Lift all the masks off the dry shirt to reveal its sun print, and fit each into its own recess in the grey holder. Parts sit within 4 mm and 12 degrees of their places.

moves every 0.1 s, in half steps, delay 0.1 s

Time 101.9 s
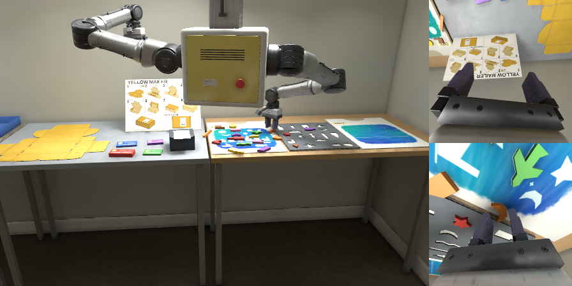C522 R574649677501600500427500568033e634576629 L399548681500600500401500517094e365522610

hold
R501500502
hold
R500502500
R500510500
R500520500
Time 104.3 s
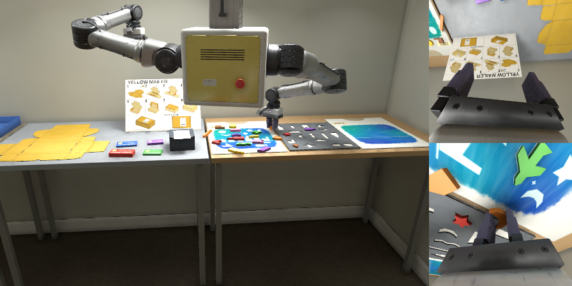C522 R577646677500600500423500564024e637575627 L399548681500600500401500517094e365522610

R553476475500466500500e540466466
R560486471500462500500
R562494472500462500500
R563498469500462500500
R564500471500464500500
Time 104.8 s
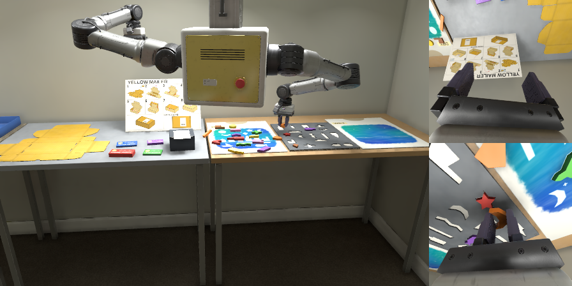C522 R592643669500600500406500535024e647568616 L399548681500600500401500517094e365522610

R564500471500464500500
R564502471500464500500
R560506471499462498500
R552510473499464498500
R538516482500470500500
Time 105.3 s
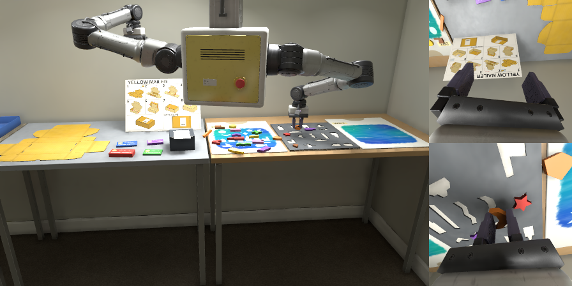C522 R608644662500600500400500503024e654564603 L399548681500600500401500517094e365522610

R524520490500478500500e505494490
R511522496500488500500
R503522501
R499520498
R499514498
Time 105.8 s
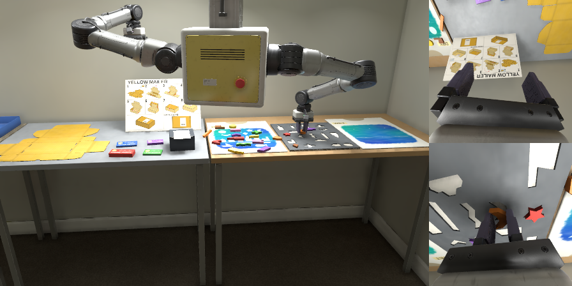C522 R611649660500600500400500492024e654565602 L399548681500600500401500517094e365522610

hold
R501502502
hold
hold
R500506500
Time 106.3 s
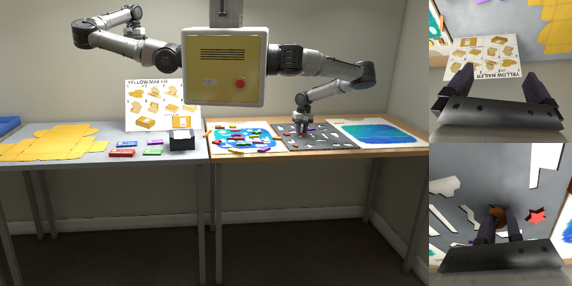C522 R611650660500600500400500493024e654565603 L399548681500600500401500517094e365522610

R500512500
R500516500
R500512500
R500510500
R500506500
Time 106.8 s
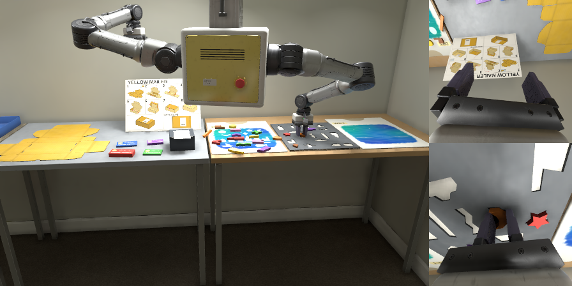C522 R611653661500600500400500493024e654567603 L399548681500600500401500517094e365522610

R500504500
hold
hold
R500500500500500500510
R500500500500500500506
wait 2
